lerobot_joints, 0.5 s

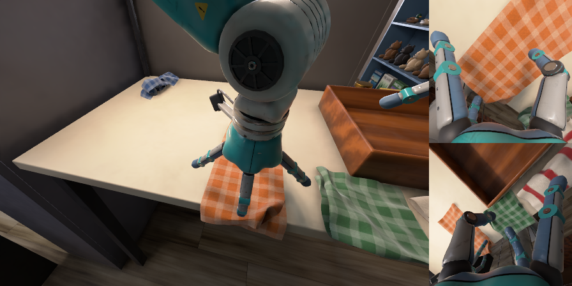R joints 101 68 -108 130 74 -59 -92, 401 -237 172, 28 0 -96, -96 2 -28, 26, tips 0 -20 123, 90 0 114, 0 20 123, -96 0 109. L joints 92 18 -105 104 -109 62 112, 360 14 42, 19 1 -98, 98 3 19, 112, tips 0 63 123, 92 0 112, 0 -63 123, -96 0 109. Torso joints 527. Base. Head 14 40. Camera 159 21 281, 74 19 -65, 25 -97 0
{"right_j1.pos": 101.2, "right_j2.pos": 67.7, "right_j3.pos": -108.2, "right_j4.pos": 130.5, "right_j5.pos": 74.2, "right_j6.pos": -59.0, "right_j7.pos": -92.1, "right_grip.pos": 21, "right_thumb_x.pos": 0.0, "right_thumb_y.pos": -19.7, "right_thumb_z.pos": 122.9, "right_index_x.pos": 89.9, "right_index_y.pos": 0.0, "right_index_z.pos": 113.9, "right_middle_x.pos": 0.0, "right_middle_y.pos": 20.0, "right_middle_z.pos": 123.0, "right_ring_x.pos": -95.9, "right_ring_y.pos": 0.0, "right_ring_z.pos": 108.9, "left_j1.pos": 91.7, "left_j2.pos": 18.2, "left_j3.pos": -105.4, "left_j4.pos": 103.9, "left_j5.pos": -108.7, "left_j6.pos": 61.8, "left_j7.pos": 112.4, "left_grip.pos": 89, "left_thumb_x.pos": 0.0, "left_thumb_y.pos": 62.9, "left_thumb_z.pos": 122.7, "left_index_x.pos": 92.0, "left_index_y.pos": 0.0, "left_index_z.pos": 112.2, "left_middle_x.pos": 0.0, "left_middle_y.pos": -62.5, "left_middle_z.pos": 123.4, "left_ring_x.pos": -95.9, "left_ring_y.pos": 0.0, "left_ring_z.pos": 108.8, "t1.pos": 527.3, "forward.pos": 0.0, "left.pos": 0.0, "turn_left.pos": 0.0, "pan.pos": 14.2, "tilt.pos": 40.1}

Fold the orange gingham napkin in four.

{"right_j1.pos": 101.1, "right_j2.pos": 67.8, "right_j3.pos": -108.2, "right_j4.pos": 130.5, "right_j5.pos": 74.2, "right_j6.pos": -59.0, "right_j7.pos": -92.1, "right_grip.pos": 21, "right_thumb_x.pos": 0.0, "right_thumb_y.pos": -19.5, "right_thumb_z.pos": 122.9, "right_index_x.pos": 93.3, "right_index_y.pos": 0.0, "right_index_z.pos": 110.7, "right_middle_x.pos": 0.0, "right_middle_y.pos": 20.1, "right_middle_z.pos": 123.0, "right_ring_x.pos": -95.6, "right_ring_y.pos": 0.0, "right_ring_z.pos": 109.2, "left_j1.pos": 90.5, "left_j2.pos": 19.3, "left_j3.pos": -103.8, "left_j4.pos": 93.8, "left_j5.pos": -97.8, "left_j6.pos": 59.5, "left_j7.pos": 97.0, "left_grip.pos": 89, "left_thumb_x.pos": 0.0, "left_thumb_y.pos": 63.3, "left_thumb_z.pos": 122.9, "left_index_x.pos": 95.2, "left_index_y.pos": 0.0, "left_index_z.pos": 109.1, "left_middle_x.pos": 0.0, "left_middle_y.pos": -62.9, "left_middle_z.pos": 123.0, "left_ring_x.pos": -95.6, "left_ring_y.pos": 0.0, "left_ring_z.pos": 109.2, "t1.pos": 527.5, "forward.pos": 0.0, "left.pos": 0.0, "turn_left.pos": 0.0, "pan.pos": 14.2, "tilt.pos": 40.1}
